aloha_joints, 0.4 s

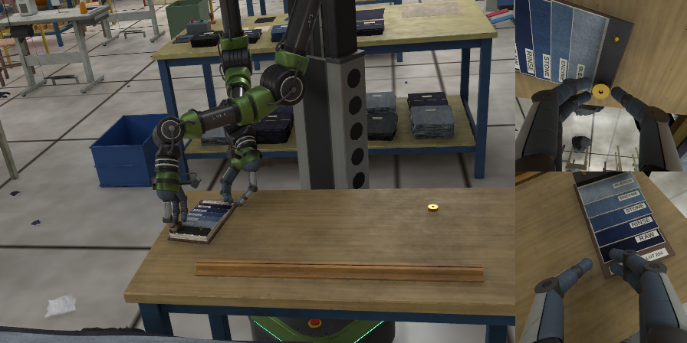R joints -51 -5 87 27 -32 93, 418 149 889, 63 17 -76, 27 -96 1, 24, tips 0 -21 145, 12 20 147, -12 20 146. L joints -12 18 71 -32 -67 -121, 613 155 908, -3 -2 -100, 76 64 -3, 28, tips 0 23 145, 12 -23 147, -12 -22 146. Torso joints 779. Base. Camera 1219 1368 1670, -53 -73 -44, -77 63 -12
[-0.217, 0.321, 1.235, -0.560, -1.175, -2.106, 0.22, 0.000, 0.023, 0.145, 0.012, -0.023, 0.147, -0.012, -0.022, 0.146, -0.884, -0.081, 1.512, 0.469, -0.556, 1.625, 0.19, 0.000, -0.021, 0.145, 0.012, 0.020, 0.147, -0.012, 0.020, 0.146, 0.779, 0.000, 0.000, 0.000]

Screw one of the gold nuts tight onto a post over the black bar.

[-0.234, 0.544, 0.887, -0.617, -1.720, -1.142, 0.23, 0.000, 0.024, 0.145, 0.012, -0.024, 0.146, -0.012, -0.022, 0.146, -0.881, -0.082, 1.501, 0.488, -0.552, 1.612, 0.21, 0.000, -0.021, 0.145, 0.012, 0.020, 0.147, -0.012, 0.024, 0.149, 0.779, 0.000, 0.000, 0.000]
